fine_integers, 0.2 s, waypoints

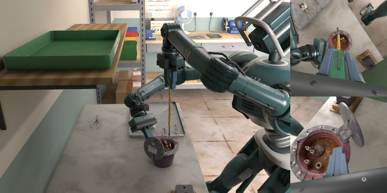R 495 40 100, -37 62 -69, 80 59 10, 0. L 421 -16 335, -1 -1 -100, -58 81 0, 23. Base. Camera 568 956 703, -5 -92 -39, -100 5 -1
49481,3957,10005,-10466,-21693,-5699,0,42087,-1611,33542,9604,-29777,29,2311,0,0,0

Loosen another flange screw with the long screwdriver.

49527,3797,9419,-10644,-21791,-5475,0,42207,-1663,33320,9652,-29751,11,25,-1,-1,0
